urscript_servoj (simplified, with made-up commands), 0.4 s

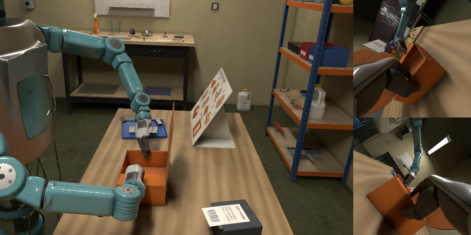R joints 35 29 -33 61 120 -72 -112, 487 -136 72, 20 63 -75, -13 77 62, 23, tips 15 19 124, 15 71 125, 6 43 71. L joints 82 37 -121 87 -7 13 59, 483 90 51, 26 -23 -94, -6 97 -26, 0, tips 15 -35 124, 17 -53 126, 7 -45 62. Torso joints 358. Base. Camera 596 -995 657, 0 93 -38, 100 2 4
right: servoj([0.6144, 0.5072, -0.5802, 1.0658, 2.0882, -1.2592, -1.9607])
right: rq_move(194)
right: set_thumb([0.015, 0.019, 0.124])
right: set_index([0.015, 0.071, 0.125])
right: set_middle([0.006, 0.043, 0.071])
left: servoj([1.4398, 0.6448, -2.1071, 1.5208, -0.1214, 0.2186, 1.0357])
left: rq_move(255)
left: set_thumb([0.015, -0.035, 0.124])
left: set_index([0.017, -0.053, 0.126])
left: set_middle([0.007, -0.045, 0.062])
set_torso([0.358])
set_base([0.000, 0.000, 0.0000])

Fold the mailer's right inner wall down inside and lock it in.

right: servoj([0.6177, 0.5029, -0.5777, 1.0474, 2.0898, -1.2680, -1.9730])
right: rq_move(242)
right: set_thumb([0.016, 0.027, 0.123])
right: set_index([0.016, 0.065, 0.124])
left: servoj([1.4366, 0.6442, -2.1034, 1.5194, -0.1210, 0.2196, 1.0341])
left: set_thumb([0.021, -0.064, 0.111])
left: set_index([0.022, -0.024, 0.110])
set_base([0.000, 0.000, -0.0002])
